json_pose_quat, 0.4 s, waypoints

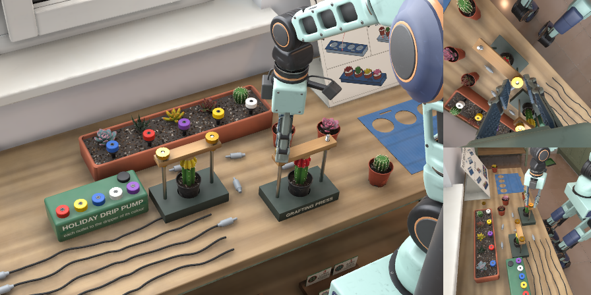R 411 70 177, 1 0 -100, -84 54 -1, 35. Base. Camera -477 704 1183, 64 -36 -68, -47 -88 2
{"arm": {"position": [0.411, 0.070, 0.177], "rotation": [0.005, -0.481, 0.877, -0.001], "gripper": 0.035}, "base": [0.000, 0.000, 0.000]}

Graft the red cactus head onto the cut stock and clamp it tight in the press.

{"arm": {"position": [0.410, 0.070, 0.176], "rotation": [0.004, -0.838, 0.546, -0.004]}}
